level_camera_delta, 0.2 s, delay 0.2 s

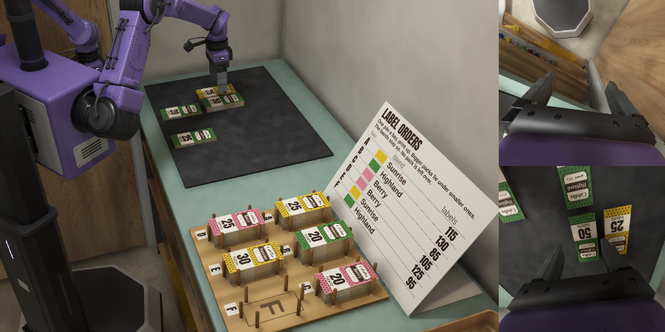R -100 873 1553, 0 100 -1, -34 1 94, 69. L -493 896 1523, 0 100 0, -64 0 77, 94. Base. Camera 1831, 0 62 79, 100 0 0

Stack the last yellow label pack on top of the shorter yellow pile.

R487531585502500500500 L500500500500500500500 B500500500
